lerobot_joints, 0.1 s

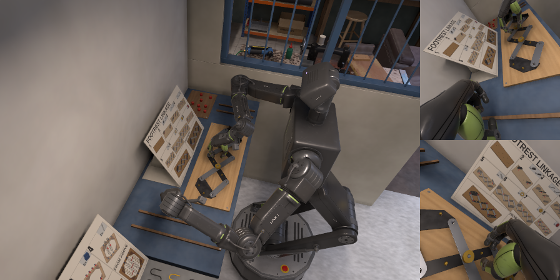R joints 84 19 -94 125 47 -100 106, 389 -2 888, 1 1 -100, 100 -4 0, 23, tips 15 28 124, 23 65 125, 6 66 125, -10 40 66, -21 39 59. L joints 43 47 -11 85 -97 100 129, 490 340 920, 0 0 -100, -38 93 0, 18, tips 17 -24 106, 17 -70 108, 6 -43 74, -10 -40 66, -21 -39 60. Torso joints 367. Base. Camera 270 936 1950, 12 -69 -71, -98 -21 4
{"right_j1.pos": 84.2, "right_j2.pos": 19.0, "right_j3.pos": -93.6, "right_j4.pos": 125.1, "right_j5.pos": 46.5, "right_j6.pos": -99.7, "right_j7.pos": 106.4, "right_grip.pos": 24, "right_thumb_x.pos": 15.1, "right_thumb_y.pos": 28.0, "right_thumb_z.pos": 124.2, "right_index_x.pos": 23.5, "right_index_y.pos": 65.4, "right_index_z.pos": 125.2, "right_middle_x.pos": 6.1, "right_middle_y.pos": 65.9, "right_middle_z.pos": 125.0, "right_ring_x.pos": -9.8, "right_ring_y.pos": 40.5, "right_ring_z.pos": 65.6, "right_little_x.pos": -21.2, "right_little_y.pos": 39.3, "right_little_z.pos": 59.5, "left_j1.pos": 43.1, "left_j2.pos": 46.5, "left_j3.pos": -11.5, "left_j4.pos": 84.9, "left_j5.pos": -96.9, "left_j6.pos": 100.5, "left_j7.pos": 129.2, "left_grip.pos": 18, "left_thumb_x.pos": 16.6, "left_thumb_y.pos": -24.1, "left_thumb_z.pos": 106.3, "left_index_x.pos": 16.8, "left_index_y.pos": -70.5, "left_index_z.pos": 107.6, "left_middle_x.pos": 6.4, "left_middle_y.pos": -43.1, "left_middle_z.pos": 73.9, "left_ring_x.pos": -9.9, "left_ring_y.pos": -40.0, "left_ring_z.pos": 65.9, "left_little_x.pos": -21.2, "left_little_y.pos": -38.8, "left_little_z.pos": 59.8, "t1.pos": 366.6, "forward.pos": 0.0, "left.pos": 0.0, "turn_left.pos": 0.0}

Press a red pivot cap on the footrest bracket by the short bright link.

{"right_j1.pos": 85.1, "right_j2.pos": 28.4, "right_j3.pos": -92.1, "right_j4.pos": 127.5, "right_j5.pos": 47.3, "right_j6.pos": -96.8, "right_j7.pos": 101.4, "right_grip.pos": 25, "right_thumb_x.pos": 14.7, "right_thumb_y.pos": 26.8, "right_thumb_z.pos": 124.8, "right_index_x.pos": 23.5, "right_index_y.pos": 65.3, "right_index_z.pos": 125.2, "right_middle_x.pos": 6.1, "right_middle_y.pos": 65.4, "right_middle_z.pos": 125.0, "right_ring_x.pos": -9.9, "right_ring_y.pos": 41.4, "right_ring_z.pos": 64.8, "right_little_x.pos": -21.1, "right_little_y.pos": 38.3, "right_little_z.pos": 59.8, "left_j1.pos": 43.1, "left_j2.pos": 46.5, "left_j3.pos": -11.5, "left_j4.pos": 84.9, "left_j5.pos": -97.0, "left_j6.pos": 100.5, "left_j7.pos": 129.2, "left_grip.pos": 19, "left_thumb_x.pos": 16.4, "left_thumb_y.pos": -23.3, "left_thumb_z.pos": 106.0, "left_index_x.pos": 16.7, "left_index_y.pos": -71.0, "left_index_z.pos": 107.7, "left_middle_x.pos": 6.4, "left_middle_y.pos": -43.1, "left_middle_z.pos": 74.0, "left_ring_x.pos": -10.0, "left_ring_y.pos": -40.4, "left_ring_z.pos": 65.4, "left_little_x.pos": -20.9, "left_little_y.pos": -38.7, "left_little_z.pos": 59.8, "t1.pos": 366.6, "forward.pos": 0.1, "left.pos": 0.0, "turn_left.pos": 0.0}
